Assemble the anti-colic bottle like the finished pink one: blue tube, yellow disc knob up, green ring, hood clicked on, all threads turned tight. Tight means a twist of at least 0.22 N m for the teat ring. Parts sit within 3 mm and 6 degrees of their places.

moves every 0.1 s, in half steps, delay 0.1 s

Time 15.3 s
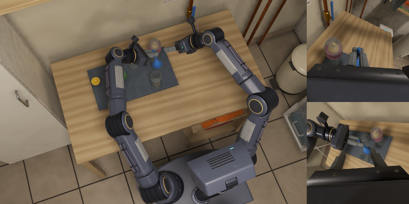C571 R511833429432570520563543564066e595801352 L496858435578551537555472421007e458823337

L504442489447438450500
L503446484450440447500
L505452480450440443500
L507462475452442441500
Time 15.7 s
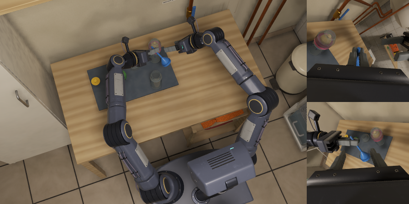C571 R511833429432570520563543564066e595801353 L496847433574539555561427469007e458813325

L506482470454446438500
L507502468457448434500
L505522472459452429500
L503536480463454428500
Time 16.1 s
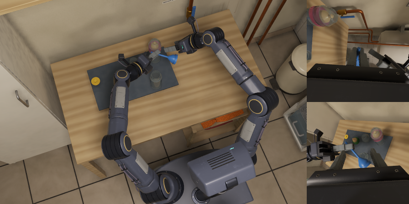C571 R511833429432570520563543564066e595801353 L498844427564527572522404516007e459804312

L498542487469458430500
L499542489472462433500e468516500
R496506499 L501540492476468435500
R489516501 L498542493478468429500
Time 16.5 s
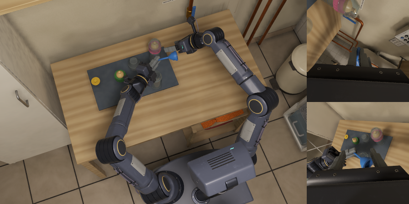C571 R511833429432570520563543564066e595801353 L498853425551515584465414536007e454805308

R482528502 L497542497481468426500
R475540504 L494546498483468420500
R472542507500500500500 L492548499488470418500
R475536506 L492548499492472419500
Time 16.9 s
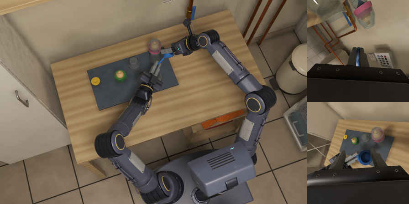C571 R506840430432570520563543564066e593802354 L497863424536502593418453532007e452809314

R482522502 L492540499496478431500
L494528498499484449500
L497516497500490468500
L501506498501496485500
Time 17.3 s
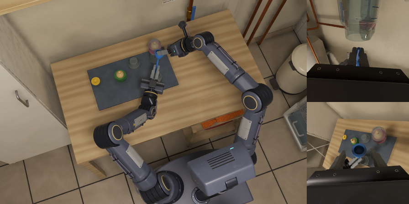C571 R503845431432570520563543564066e591803357 L495872424520492598402496520007e449819325

hold
hold
R492508499 L501498498500500500500
R482518502
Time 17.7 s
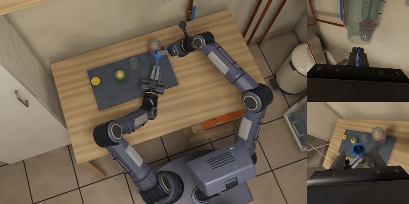C571 R503845431432570520563543564066e591803357 L496872424519491598402499519007e448821327

R473530505
R470532507
R473528505
R482516502500500500477e477506507
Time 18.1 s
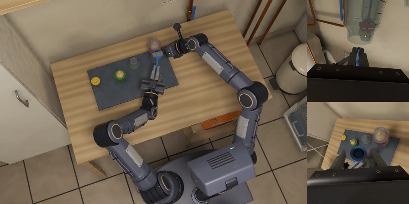C571 R497851433432570520563543564066e587805360 L495872424519491598402500519007e448821327

R494506500e483502500
R499500497
hold
hold
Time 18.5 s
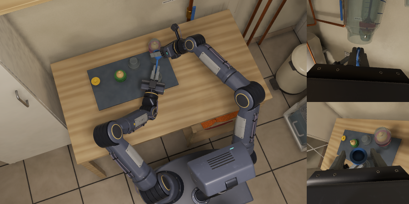C571 R496853433432570520563543564061e585806360 L496872424519491598402500519007e448821326

hold
L500498500500500500537
hold
hold
hold
